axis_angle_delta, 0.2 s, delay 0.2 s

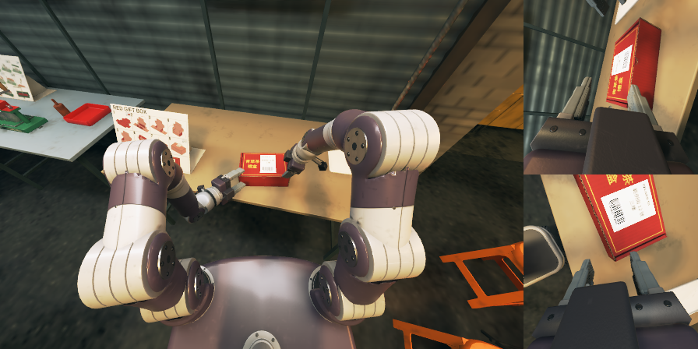R 487 -108 175, 33 22 -92, 93 -23 28, 60. L 442 83 166, 75 -62 -23, -29 0 -96, 60. Base. Head 0 51. Camera 17 0 724, 62 0 -78, 0 -100 0

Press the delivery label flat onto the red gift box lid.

right position: -2.5 -3.3 1.2; rotation: -0.32 0.95 0.00 0.6; gripper: 6.0
left position: 0.0 0.0 0.0; rotation: 0.00 0.07 1.00 0.1
base: 0.0 0.0 0.0
